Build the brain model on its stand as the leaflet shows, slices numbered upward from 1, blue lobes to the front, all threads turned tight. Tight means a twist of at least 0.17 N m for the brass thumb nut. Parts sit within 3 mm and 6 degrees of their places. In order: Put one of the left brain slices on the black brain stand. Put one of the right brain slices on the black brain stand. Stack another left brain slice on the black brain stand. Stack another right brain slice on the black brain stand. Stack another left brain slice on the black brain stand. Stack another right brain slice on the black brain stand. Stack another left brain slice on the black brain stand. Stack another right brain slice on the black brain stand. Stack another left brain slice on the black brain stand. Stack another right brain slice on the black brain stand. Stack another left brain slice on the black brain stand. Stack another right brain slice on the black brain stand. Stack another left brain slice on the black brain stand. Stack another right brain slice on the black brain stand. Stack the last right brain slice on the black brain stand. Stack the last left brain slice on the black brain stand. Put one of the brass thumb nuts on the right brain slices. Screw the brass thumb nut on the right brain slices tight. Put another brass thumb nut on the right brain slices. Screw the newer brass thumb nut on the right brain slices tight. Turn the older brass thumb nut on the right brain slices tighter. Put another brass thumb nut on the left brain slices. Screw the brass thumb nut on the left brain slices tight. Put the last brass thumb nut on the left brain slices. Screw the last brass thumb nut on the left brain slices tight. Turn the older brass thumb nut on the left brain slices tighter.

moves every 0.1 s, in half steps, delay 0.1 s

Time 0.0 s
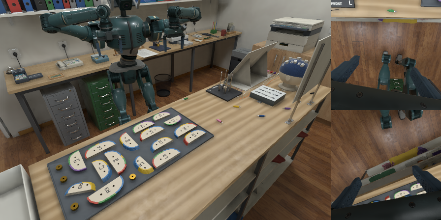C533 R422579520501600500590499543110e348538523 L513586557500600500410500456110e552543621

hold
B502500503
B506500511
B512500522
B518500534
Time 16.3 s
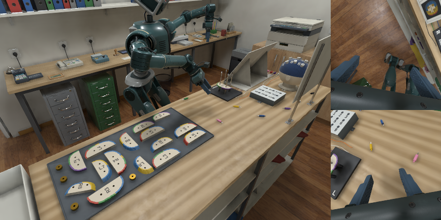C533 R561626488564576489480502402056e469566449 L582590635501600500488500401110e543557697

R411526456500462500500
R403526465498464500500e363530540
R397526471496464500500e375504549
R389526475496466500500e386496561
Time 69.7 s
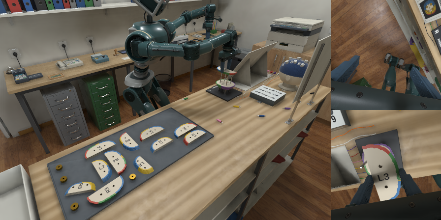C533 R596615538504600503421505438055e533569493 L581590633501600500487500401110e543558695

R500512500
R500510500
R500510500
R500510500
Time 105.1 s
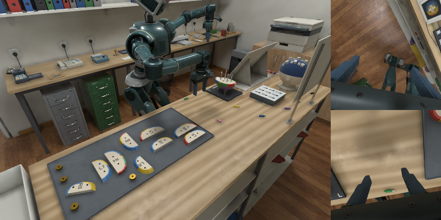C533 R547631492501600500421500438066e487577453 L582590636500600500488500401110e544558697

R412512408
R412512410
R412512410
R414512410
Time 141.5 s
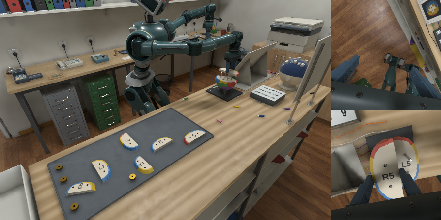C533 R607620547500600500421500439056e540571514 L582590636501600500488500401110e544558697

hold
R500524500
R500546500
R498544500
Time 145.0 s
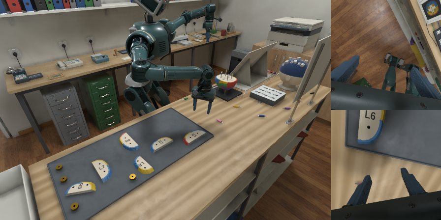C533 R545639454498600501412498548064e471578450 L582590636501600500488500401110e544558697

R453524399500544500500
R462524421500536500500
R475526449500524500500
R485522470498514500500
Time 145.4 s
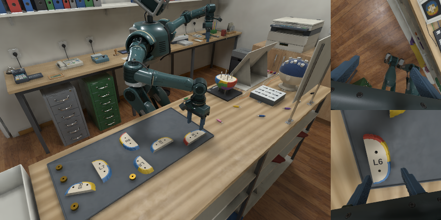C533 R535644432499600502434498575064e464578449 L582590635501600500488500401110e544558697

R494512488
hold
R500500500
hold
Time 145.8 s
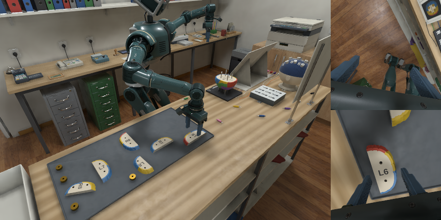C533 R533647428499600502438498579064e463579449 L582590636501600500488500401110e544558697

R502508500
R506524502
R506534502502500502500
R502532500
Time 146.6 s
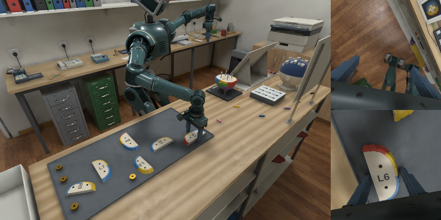C533 R534655428498600502438497579064e466581450 L582590636501600500488500401110e544558697

hold
R500500498500502500460
R500500500500502500460
R500500500500500500460
R500500500500498500460
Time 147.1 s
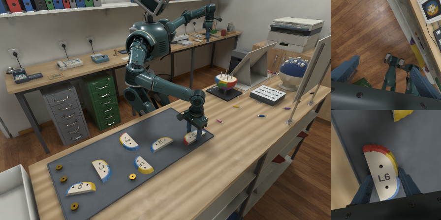C533 R534655428498600502439497579054e466581450 L582590636501600500488500401110e544558697

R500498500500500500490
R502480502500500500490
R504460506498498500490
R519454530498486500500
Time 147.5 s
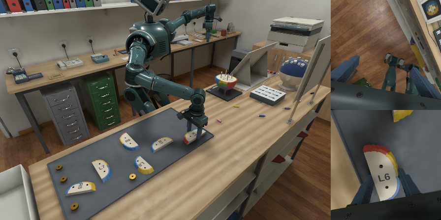C533 R534652428498600502438497579053e465581450 L582590635501600500488500401110e544558697

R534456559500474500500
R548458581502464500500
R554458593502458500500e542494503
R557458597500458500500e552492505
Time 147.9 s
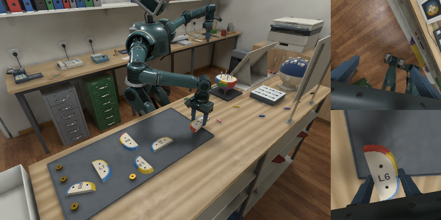C533 R542642442498600502423498563053e468579450 L582590636501600500488500401110e544558697

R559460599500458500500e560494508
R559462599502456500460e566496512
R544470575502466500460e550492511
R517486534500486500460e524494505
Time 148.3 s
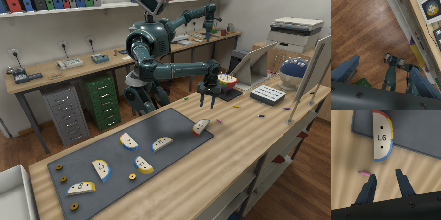C533 R555633464498600501406498535038e481578451 L582590636501600500488500401110e544558697

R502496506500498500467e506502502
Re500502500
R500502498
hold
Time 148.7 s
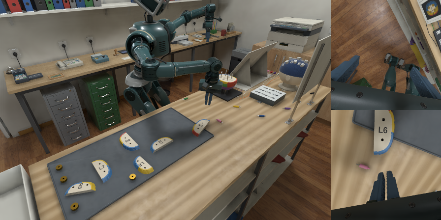C533 R556632466497600501405497532002e484577452 L582590635501600500488500401110e544558697

hold
R490508484502506500540
R481518466502514498540
R471528451504522496540
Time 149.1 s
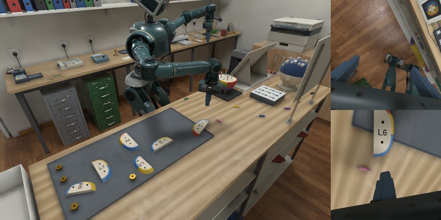C533 R555633463498600502406497535002e483578452 L582590636501600500488500401110e544558697

R462532439504526496540
R462534435504526494540
R466536441504524494540
R475534457504518496500
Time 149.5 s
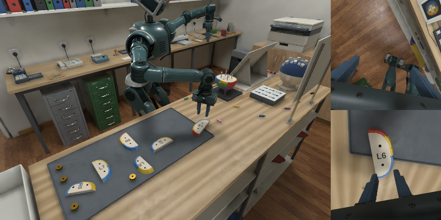C533 R547641450502600505415500552038e472579450 L582590636501600500488500401110e544558697

R485530476502512498500
R494518488
hold
R500500500
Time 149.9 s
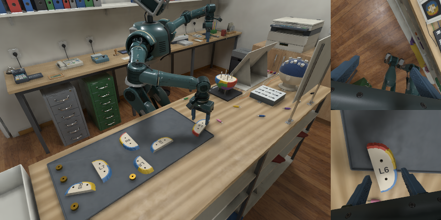C533 R544646445504600506419500559065e468580450 L582590636501600500488500401110e544558697

hold
R500502502
R500518502
R500534502500500502500
R500538500
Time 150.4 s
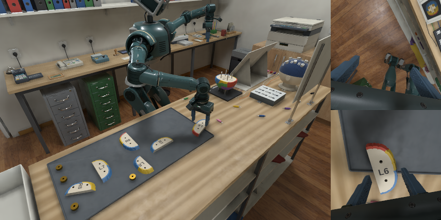C533 R544649445504600505419500559065e468580450 L582590636501600500488500401110e544558697

R500532500
R500518500
hold
hold
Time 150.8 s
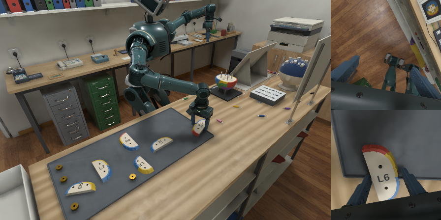C533 R544654445503600506419499559065e470582450 L582590636501600500488500401110e544558697

hold
R500500500500500500460
R500500500500500500460
R500500500500500500460
R500500500500500500490
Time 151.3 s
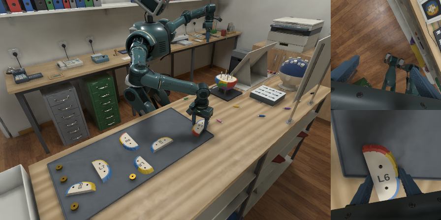C533 R544654445503600506419499559054e470582450 L582590636501600500488500401110e544558697

R500488502500500500490
R502466504500500500490
R515450522500490500500
R531448553498476502500
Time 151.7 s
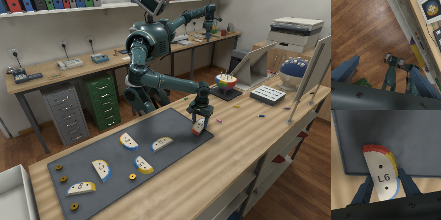C533 R544651446503600505419499559054e469582450 L582590635501600500488500401110e544558697

R548448579498464502500
R556448593498458502500e566490510
R559450599498456502500e570484514
R559448601498454500500
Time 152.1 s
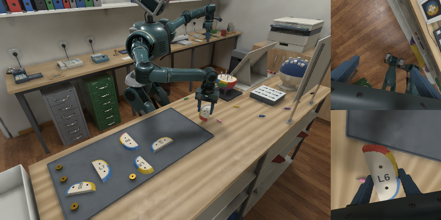C533 R554639461501600505407499537054e479580451 L582590636501600500488500401110e544558697

R559448601500454500500
R561448600500454502500
R561448600498456500500
R559448601498456500500
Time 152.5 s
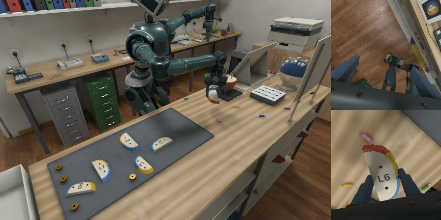C533 R567628484498600503400498502054e497577457 L582590635501600500488500401110e544558697

R559450601498454500500
R561454602498456498500
R559464607498458498500
R555476611498462500500
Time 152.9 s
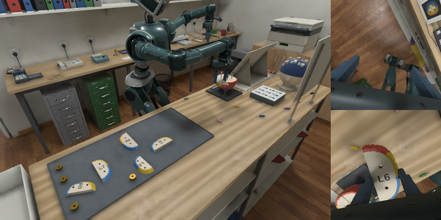C533 R581617506497600501405498468054e517572470 L582590635501600500488500401110e544558697

R551490609498468498500
R545502599500474498500
R534508579500480498500
R526508559500486498500
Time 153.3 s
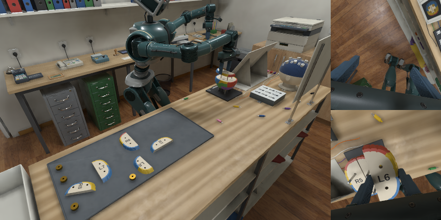C533 R592614530497600499417497445054e531570490 L582590636501600500488500401110e544558697

R515504536500492498500
R506502514
hold
hold
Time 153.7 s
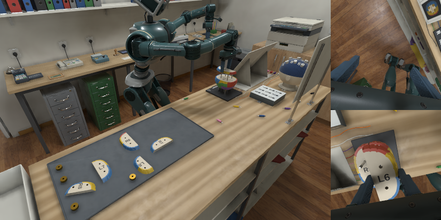C533 R596615539498600498421498439054e535570498 L582590636501600500488500401110e544558697

hold
R500502500
R498504498500500502500
R498506498
R500508500
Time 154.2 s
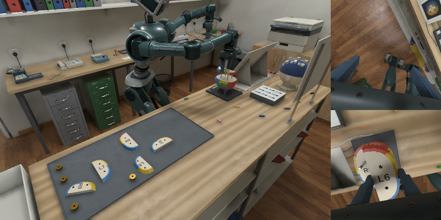C533 R596615539498600498421497439054e535570498 L582590636501600500488500401110e544558697

R500510500
R500512500
R500512500
R500510500
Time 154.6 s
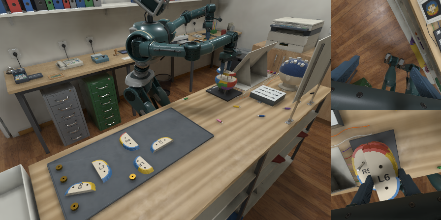C533 R596618539498600498421497439054e535571497 L582590636501600500488500401110e544558697

R500510500
R500510500
R500508500
hold
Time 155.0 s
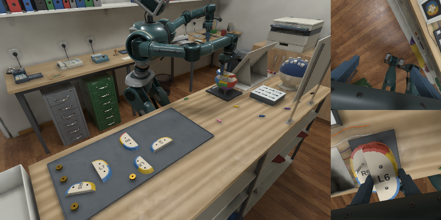C533 R596620539498600498421497439054e535572497 L582590636501600500488500401110e544558697

hold
hold
R500520500
R500538500
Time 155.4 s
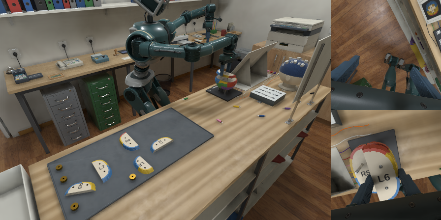C533 R596621539498600498421497439054e535573497 L582590636501600500488500401110e544558697

R500536500
R500524500
hold
R500502500
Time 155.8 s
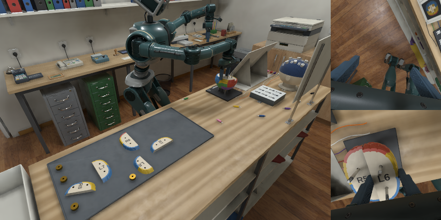C533 R596628539498600498421497439054e535576497 L582590636501600500488500401110e544558697

hold
hold
R500500500500500500510
hold
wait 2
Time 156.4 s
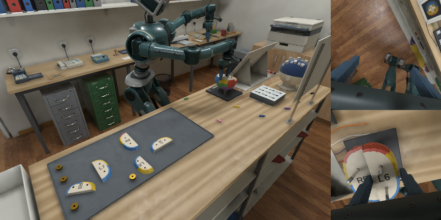C533 R596628539498600498421497439063e535576497 L582590636501600500488500401110e544558697

R496488498
R492468496
R473464479
R443478453
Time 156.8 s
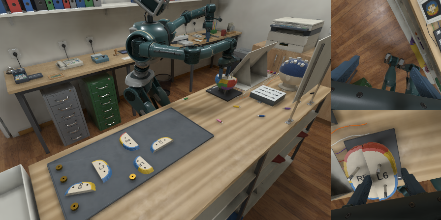C533 R595625538498600498421497439064e535575496 L582590636501600500488500401110e544558697

R420494432
R408504420
R404510412
R406514410
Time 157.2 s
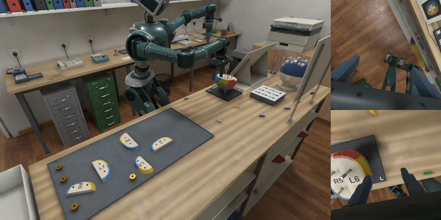C533 R579622525499600498421498439064e523575477 L582590635501600500488500401110e544558697

R406518408
R408518408e394498429
R408518408
R406516410500498502500
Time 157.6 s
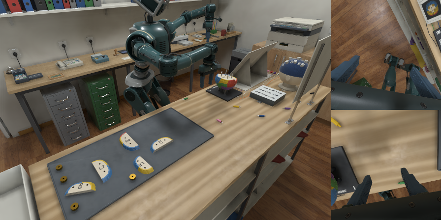C533 R558626505499600498421498439064e501576459 L582590636500600500488500401110e544558697

R406516410
R406518410
R406518412
R404518412
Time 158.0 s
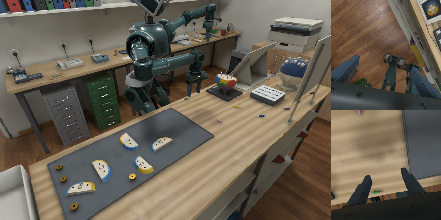C533 R537630485499600498421498438064e472576450 L582590636501600500488500401110e544558697

R404516414
R402516417
R402516417
R402518419
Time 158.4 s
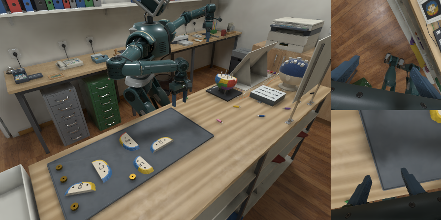C533 R515633466498600498421498438064e443574452 L582590636501600500488500401110e544558697

R400518421
R400516421
R398516421e425490548
R398516423
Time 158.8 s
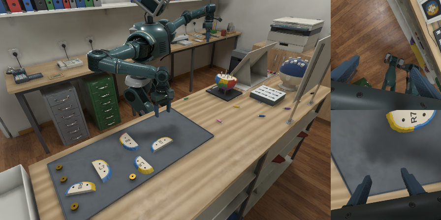C533 R493637448498600498421498438064e421569462 L582590636501600500488500401110e544558697

R398516423
R396516423
R402516429e473498527
R412516434e479504521
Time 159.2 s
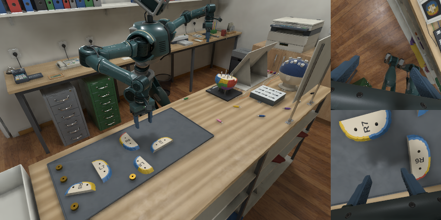C533 R470641431499600499421498438064e410567471 L582590636501600500488500401110e544558697

R431518448e492502508
R455524467e500504500
R476520483
R490510492
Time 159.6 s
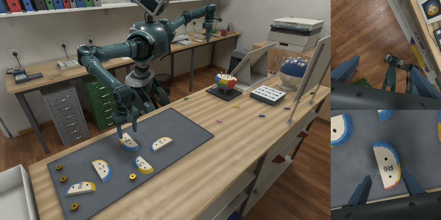C533 R454646420499600499421498438064e407567474 L582590636501600500488500401110e544558697

hold
hold
R502518500
R500538498
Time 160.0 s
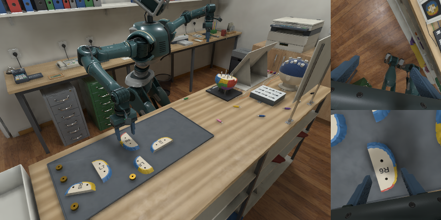C533 R452647419498600498421498438064e407568474 L582590636501600500488500401110e544558697

R500540498
R500530500
R500516500
R500506500
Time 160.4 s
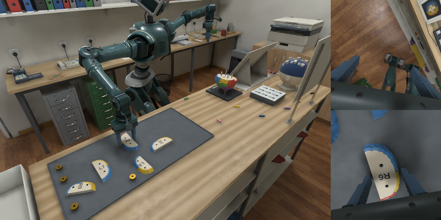C533 R452655418498600498421498438064e409569471 L582590635501600500488500401110e544558697

hold
hold
R500498500500500502460
R500500500500500502460
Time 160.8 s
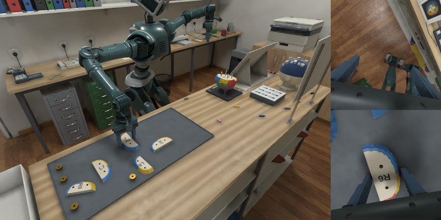C533 R452656418498600498421498438064e409569471 L582590636501600500488500401110e544558697

R500500500500500500460
R500500500500500500490
R500496500500500500490
R502478502500498500490
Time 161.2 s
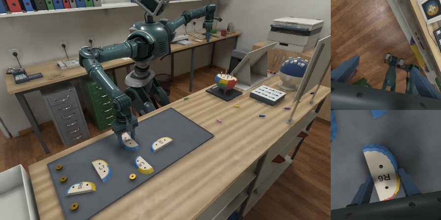C533 R453655418498600498421497438053e409569471 L582590636501600500488500401110e544558697

R510458508500494500500e488496512
R541456529500478500500e494496506
R571464550500458500500e502498498
R594470564502446500500e512498488
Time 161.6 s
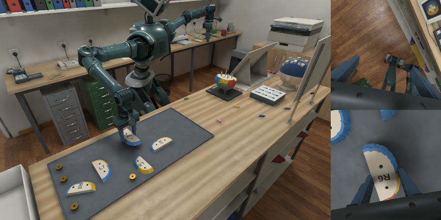C533 R457648421498600498427497432053e408568473 L582590636501600500488500401110e544558697

R602472569502442500500e525502475
R604472573502440500500e533504469
R606470573500440498500e541506465
R604470575500440500500e555514459
